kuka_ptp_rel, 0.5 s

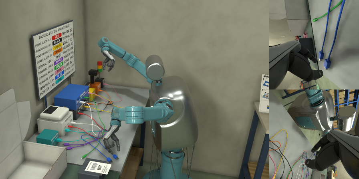R joints 131 48 -79 62 148 -115 -117, 519 -266 294, 28 50 -82, -87 50 0, 15, tips 15 26 124, 15 68 125, 6 44 74. L joints 142 52 -136 135 72 -115 97, 399 399 46, -45 55 -71, -78 -63 0, 16, tips 15 -25 124, 15 -68 126, 6 -44 74. Torso joints 142. Base. Camera 304 1677 974, 0 -92 -40, -100 -2 4

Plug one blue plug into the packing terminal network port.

R: PTP_REL {A1 -0.15, A2 0.03, A3 -0.04, A4 0.12, A5 -0.04, A6 0.12, A7 -0.07}
R: GRIP(15.1)
L: PTP_REL {A1 -1.71, A2 -0.35, A3 -0.54, A4 -0.72, A5 -0.92, A6 0.63, A7 1.00}
L: GRIP(15.8)
SET_torso({t1 1.0})
